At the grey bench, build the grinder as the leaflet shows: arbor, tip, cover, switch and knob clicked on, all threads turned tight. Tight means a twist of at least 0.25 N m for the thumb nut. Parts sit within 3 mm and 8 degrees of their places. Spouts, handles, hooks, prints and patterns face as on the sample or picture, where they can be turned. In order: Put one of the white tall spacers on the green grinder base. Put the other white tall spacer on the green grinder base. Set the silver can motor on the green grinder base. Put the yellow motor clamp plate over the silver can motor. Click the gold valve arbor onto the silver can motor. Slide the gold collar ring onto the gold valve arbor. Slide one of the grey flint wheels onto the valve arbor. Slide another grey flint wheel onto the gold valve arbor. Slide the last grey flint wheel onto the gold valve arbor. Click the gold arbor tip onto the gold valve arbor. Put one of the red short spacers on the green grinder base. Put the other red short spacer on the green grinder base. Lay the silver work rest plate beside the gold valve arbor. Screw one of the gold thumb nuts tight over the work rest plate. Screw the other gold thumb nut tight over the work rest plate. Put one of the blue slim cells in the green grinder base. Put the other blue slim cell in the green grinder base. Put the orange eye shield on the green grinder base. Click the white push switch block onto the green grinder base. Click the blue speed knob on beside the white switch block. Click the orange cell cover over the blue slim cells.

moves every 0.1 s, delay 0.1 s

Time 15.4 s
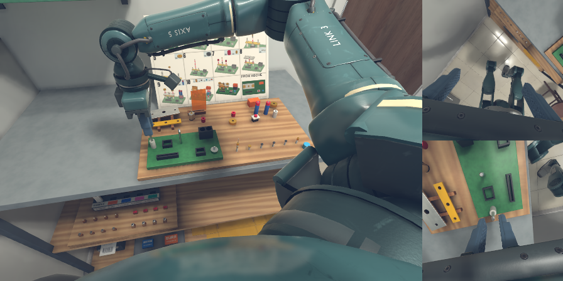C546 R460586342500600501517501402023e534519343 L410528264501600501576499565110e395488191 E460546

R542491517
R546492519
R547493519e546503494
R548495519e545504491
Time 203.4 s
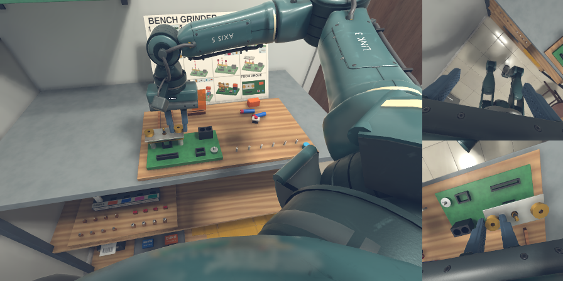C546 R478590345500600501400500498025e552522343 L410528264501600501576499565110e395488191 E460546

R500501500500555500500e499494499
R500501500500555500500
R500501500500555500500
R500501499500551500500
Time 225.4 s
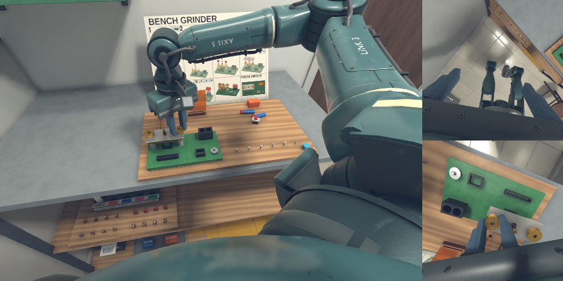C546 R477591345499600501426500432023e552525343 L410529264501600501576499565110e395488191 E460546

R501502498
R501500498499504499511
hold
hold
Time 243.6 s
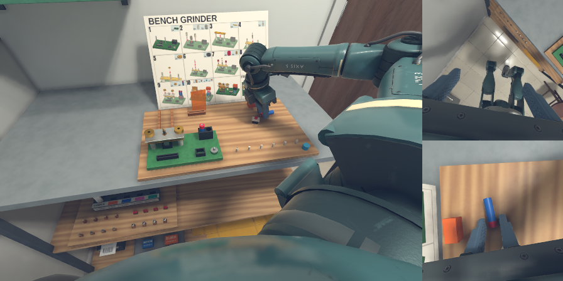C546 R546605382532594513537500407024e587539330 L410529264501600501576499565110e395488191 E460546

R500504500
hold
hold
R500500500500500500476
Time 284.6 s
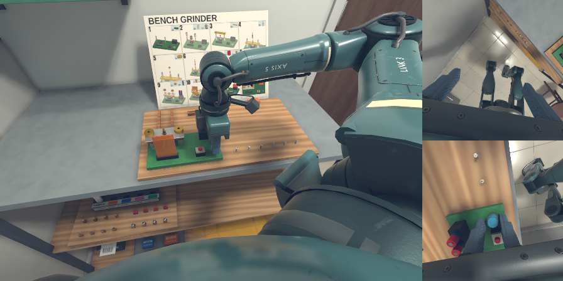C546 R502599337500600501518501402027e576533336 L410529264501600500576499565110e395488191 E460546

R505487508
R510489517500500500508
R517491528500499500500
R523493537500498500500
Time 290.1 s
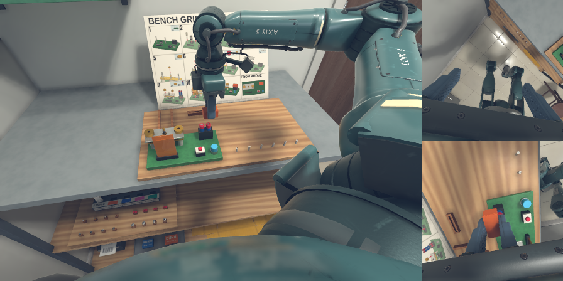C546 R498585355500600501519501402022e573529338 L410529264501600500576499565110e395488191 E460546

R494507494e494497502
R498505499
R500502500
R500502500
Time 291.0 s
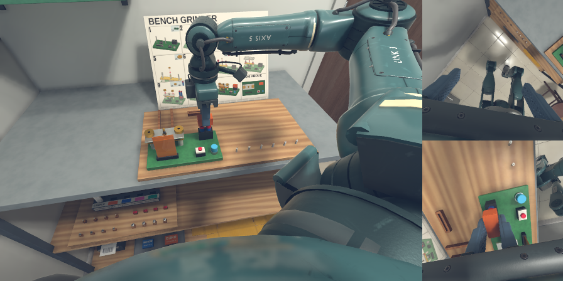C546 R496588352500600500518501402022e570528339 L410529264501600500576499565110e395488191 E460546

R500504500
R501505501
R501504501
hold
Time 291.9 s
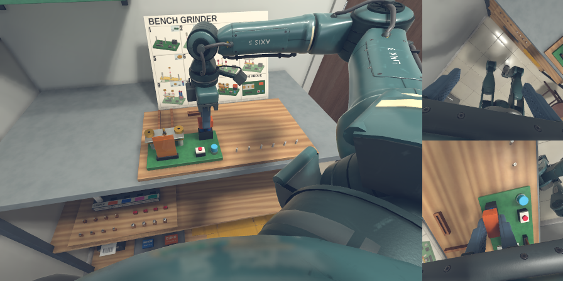C546 R496591353500600500518500402022e570529339 L410529264501600501576499565110e395488191 E460546

R500507500
R500507500
R500507499
R499507500
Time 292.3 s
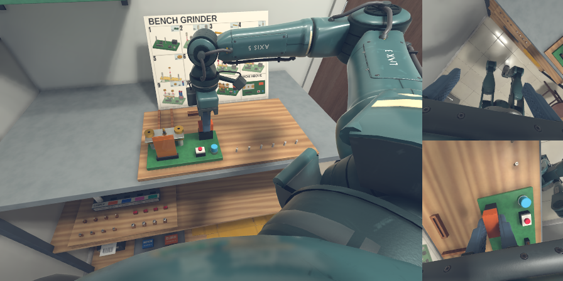C546 R496594352500600500518500402022e570530339 L410529264501600501576499565110e395488191 E460546

R500508500
R500511500
R500514500
R500517500
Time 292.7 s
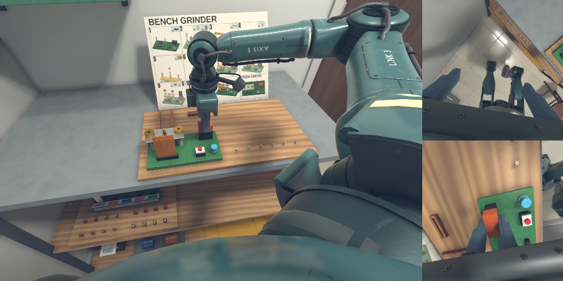C546 R496595353499600501518501402022e569530340 L410529264501600501576499565110e395488192 E460546

R500519500
R500520500
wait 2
R500515500
R500510500
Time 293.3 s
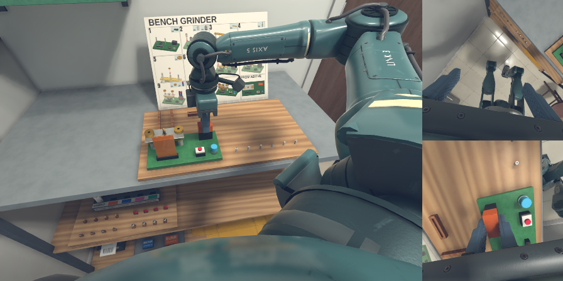C546 R495595353500600501518501402022e569530340 L410529264501600501576499565110e395488192 E460546

R500505500
R500501500500500500510
R500501500500500500504
hold
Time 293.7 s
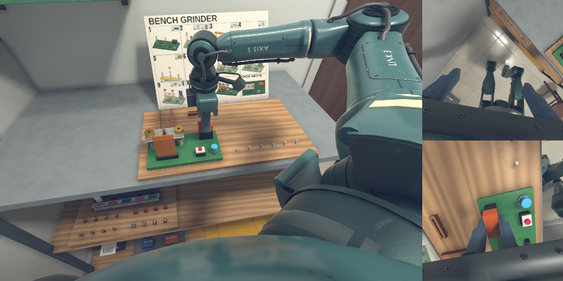C546 R496595352500600501518501402024e570530339 L410529264501600501576499565110e395488191 E460546

hold
R500499500
hold
hold
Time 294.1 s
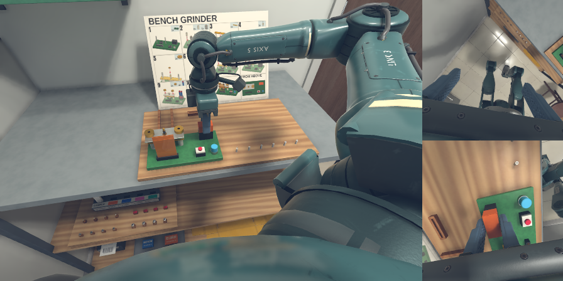C546 R496595352500600501518501402026e570530339 L410529264501600501576499565110e395488191 E460546

hold
hold
R500501500500500500474
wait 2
R500500500
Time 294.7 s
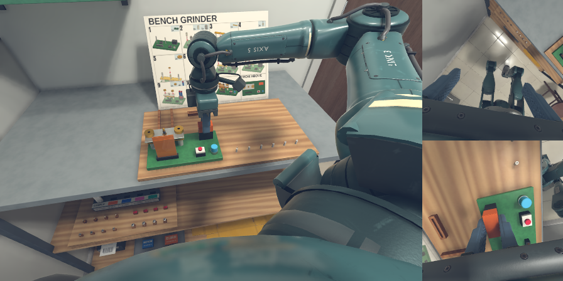C546 R496595352500600501518501402022e570530339 L410529264501600501576499565110e395488191 E460546

hold
R500499500
R500498500
hold
hold
R500499500
R500500500500500500510
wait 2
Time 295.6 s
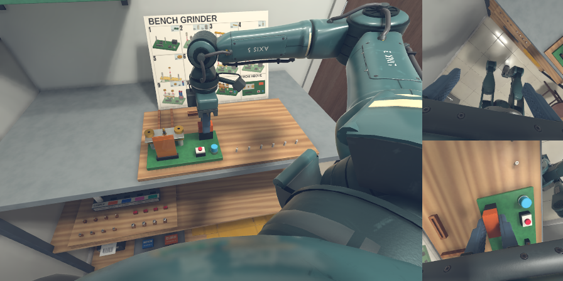C546 R496595352500600501518501402028e570530339 L410529264501600501576499565110e395488191 E460546

hold
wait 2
R500497500
R500492500
R500486500
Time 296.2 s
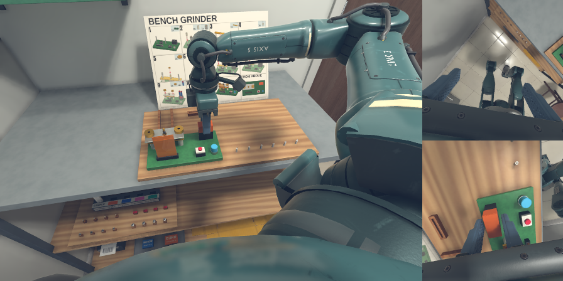C546 R496594352500600501518501402032e570530339 L410529264501600500576499565110e395488191 E460546

R500482500
R503476499
R507472497500500500528e508491495
R517468492e516492491
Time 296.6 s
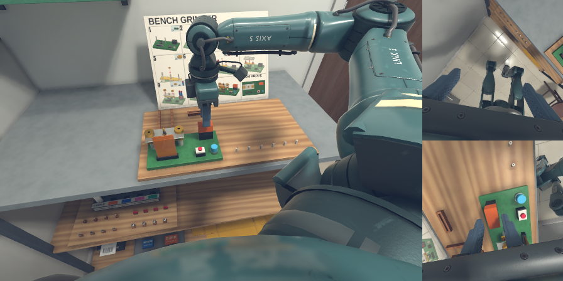C546 R496586352500600501518501402032e571529338 L410529264501600500576499565110e395488191 E460546

R526467488
R532471485
R534478484
R528488487
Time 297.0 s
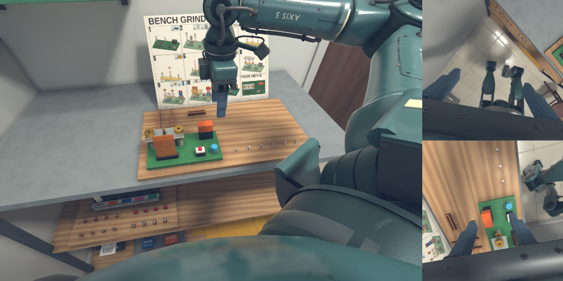C546 R506573347499600501518501402060e580527333 L410529264501600501576499565110e395488191 E460546

R519496491
R510500495
hold
hold
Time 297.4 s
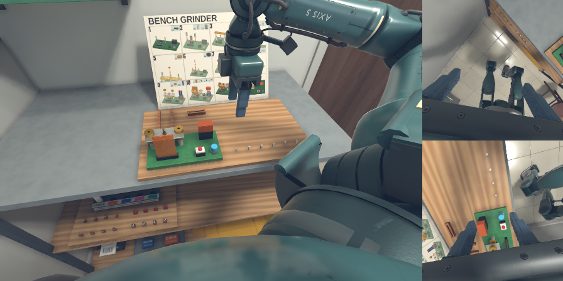C546 R515569343499600500518501402060e588531329 L410529264501600500576499565110e395488191 E460546

hold
hold
hold
hold
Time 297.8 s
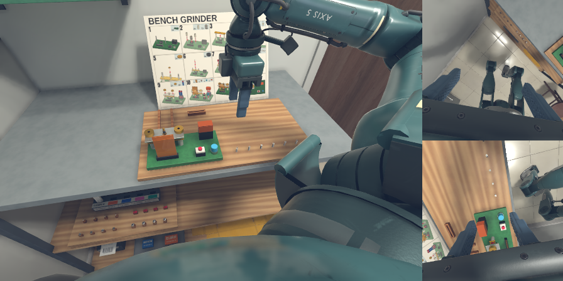C546 R515569343500600500518500402060e588531329 L410529264501600500576499565110e395488191 E460546

hold
hold
hold
hold
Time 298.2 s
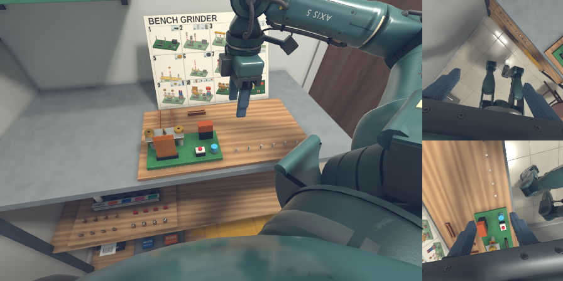C546 R515569343500600500518500402060e588531329 L410529264501600501576499565110e395488191 E460546

done
